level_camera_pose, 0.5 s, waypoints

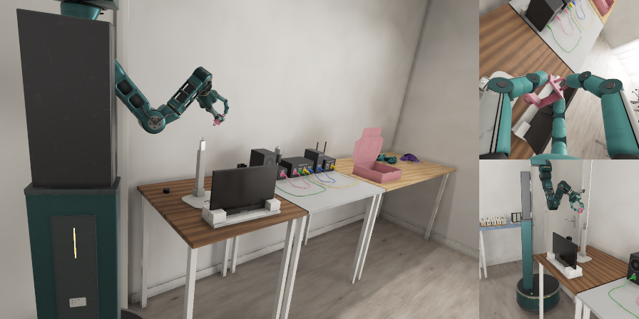R -63 180 1380, 60 64 49, 74 -20 -64, 33, tips 0 -27 152, 17 10 150, -24 14 152. Base. Camera 1408, 3 27 96, 99 -11 0
R484545595560564549574480436033t500500500i500500500m500500500 B500500500

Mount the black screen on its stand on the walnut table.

R483552603562552558575439474018t500506498m505496498
